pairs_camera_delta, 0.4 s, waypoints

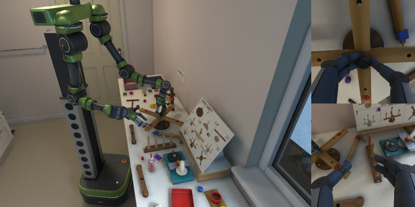R -71 127 1321, 77 50 39, 11 51 -85, 49, tips 0 -34 146, 12 32 146, -12 32 146. L 44 82 1583, 3 86 51, -66 40 -64, 21, tips 0 22 145, 12 -16 146, -12 -17 146. Base. Camera 996, -2 -86 -51

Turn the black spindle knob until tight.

R: position x=+0 y=+0 z=+0 grip=+1 thumb thumb_x=+0 thumb_y=+0 thumb_z=+0 index index_x=+0 index_y=+0 index_z=+0 middle middle_x=+0 middle_y=+0 middle_z=+0 | L: position x=-3 y=-1 z=+0 rotation rx=+1.1 ry=+43.6 rz=+26.4 grip=-15 thumb thumb_x=+0 thumb_y=-13 thumb_z=-5 index index_x=+0 index_y=+11 index_z=-4 middle middle_x=+0 middle_y=+11 middle_z=-4 | base forward=+0 left=+0 turn_left=+0.0
